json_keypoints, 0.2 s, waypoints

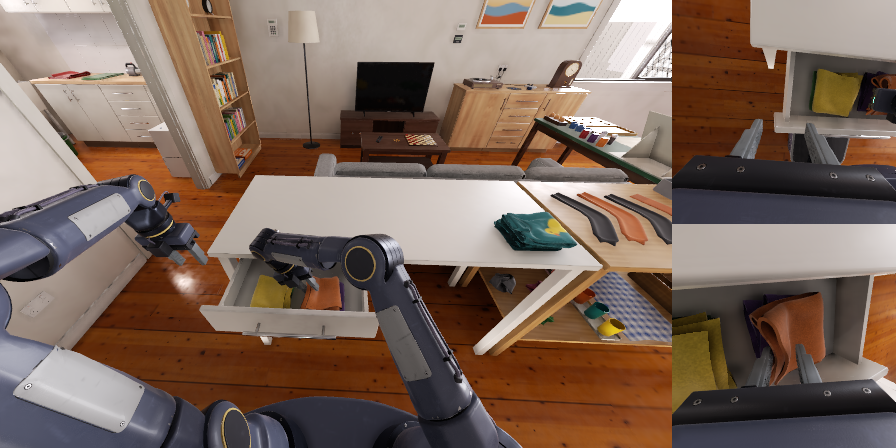R 457 110 792, 0 -46 -89, 0 -89 46, 30. L 417 409 961, 10 -9 -99, 0 -100 9, 56. Base. Camera 57 7 1427, 75 4 -66, 5 -100 0
{"right": {"points": [456.6, 164.8, 898.8, 457.2, 132.1, 780.7, 457.1, 87.7, 803.5]}, "left": {"points": [404.6, 419.6, 1080.3, 416.9, 371.6, 964.7, 416.7, 446.9, 958.1]}, "base": [0.0, 0.0, 0.000]}

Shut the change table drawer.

{"right": {"points": [456.9, 176.7, 922.0, 457.5, 144.0, 803.9, 457.4, 99.6, 826.7]}, "left": {"points": [404.5, 419.8, 1080.2, 416.8, 371.8, 964.5, 416.6, 447.2, 958.0]}}
